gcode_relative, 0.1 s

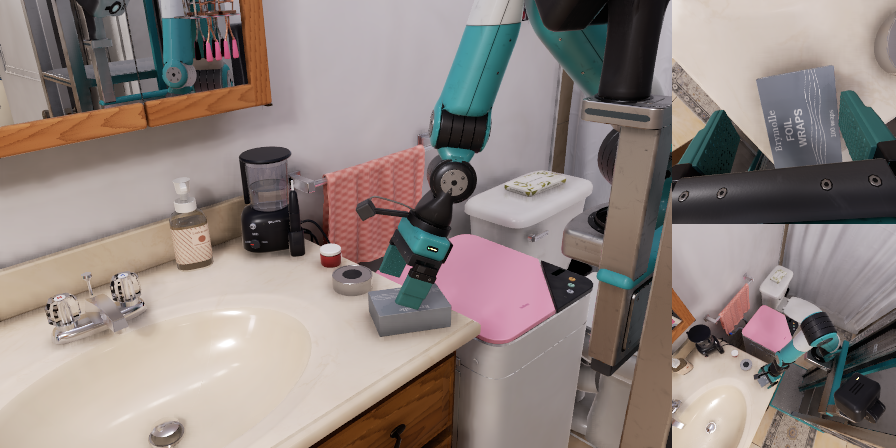R 465 175 231, 22 36 -91, 86 -51 0, 94. Camera -82 743 679, 71 -58 -40, -65 -76 -5

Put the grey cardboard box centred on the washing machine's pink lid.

G91 G1 X0.5 Y-6.3 Z-3.6 A-0.5 B0.5 C0.0 S94.0
